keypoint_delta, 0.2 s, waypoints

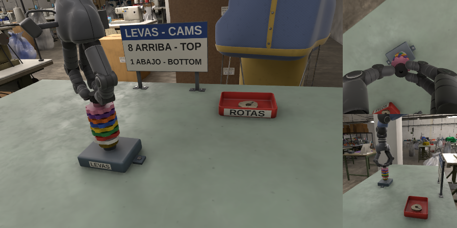R -157 170 419, 1 100 0, -62 0 79, 22, tips 0 -22 157, 15 21 160, -15 23 160. Camera 315, -4 46 89, 100 8 0

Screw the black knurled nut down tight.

R501501499480499508521499494t500506497i500492497m500490497
